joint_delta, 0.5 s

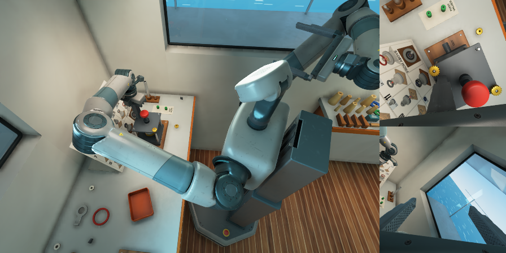R joints 36 135 103 135 142 -114 56, 55 -268 1406, 95 -30 -8, -17 -72 67, 128. L joints 113 12 -113 88 -66 74 -18, 616 6 992, 0 0 -100, -100 -6 0, 0. Torso joints 662. Base. Camera 86 430 1783, 26 -50 -82, -89 -45 0

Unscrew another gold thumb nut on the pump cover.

R499496500502499499499500 L492457509462507507507500 B500500501
